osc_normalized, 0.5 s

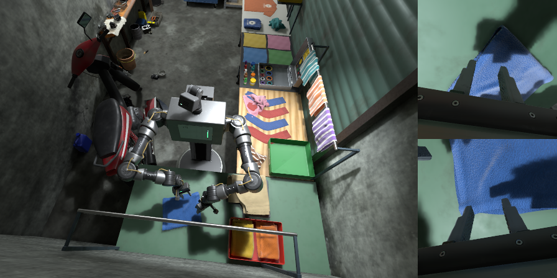R 466 -37 868, 21 31 -93, 34 -91 -23, 47. L 554 75 870, 24 -24 -94, 62 -71 34, 38. Base. Camera 769 123 2278, -48 -3 -88, -9 100 2

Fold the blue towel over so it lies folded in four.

[-0.084, 0.222, -0.020, -0.168, -0.248, 0.454, 0.09, 0.173, 0.021, -0.020, 0.160, -0.061, -0.335, 0.25, 0.000, 0.000, 0.000]
